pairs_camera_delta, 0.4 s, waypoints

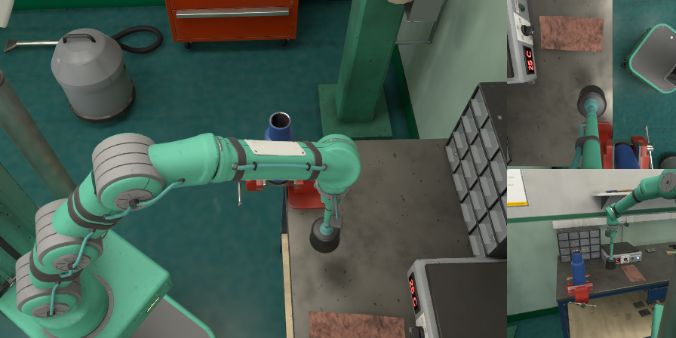R 175 144 1203, 7 52 85, -99 16 -2, 0. Camera 1297, -2 -53 -85

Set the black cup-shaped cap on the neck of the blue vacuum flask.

position x=-67 y=-102 z=-55 rotation rx=-0.4 ry=-10.9 rz=-22.6
